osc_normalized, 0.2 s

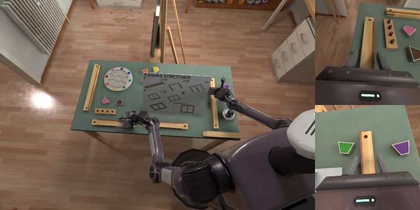R 555 -238 37, 59 -25 -77, -39 -92 0, 52. L 527 482 36, 30 73 -61, 92 -38 -1, 51. Base. Camera 133 347 1089, 38 -13 -92, -33 -95 0

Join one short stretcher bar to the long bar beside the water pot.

[0.009, -0.006, -0.089, 0.000, 0.000, 0.000, 0.06, 0.005, 0.012, -0.093, 0.010, -0.008, -0.002, 0.07, 0.000, 0.000, 0.000]
